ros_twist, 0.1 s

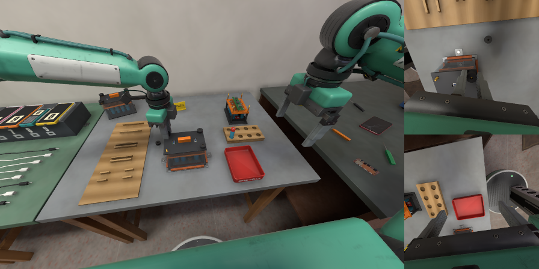R 372 -296 215, -1 0 -100, -100 0 1, 110. L 501 63 115, 0 0 -100, 96 -27 0, 20. Base. Head -8 45. Camera 135 -13 456, 70 -10 -71, -14 -99 0

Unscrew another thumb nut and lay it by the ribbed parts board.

right_twist: {linear: {x: 0.000, y: 0.000, z: 0.000}, angular: {x: 0.00, y: 0.00, z: 0.00}}
right_gripper: {position: 0.110}
left_twist: {linear: {x: 0.000, y: 0.000, z: 0.000}, angular: {x: 0.00, y: 0.00, z: 0.00}}
left_gripper: {position: 0.035}
cmd_vel: {linear: {x: 0.000, y: 0.000}, angular: {z: 0.00}}
head: {pan: 0.00, tilt: 0.00}
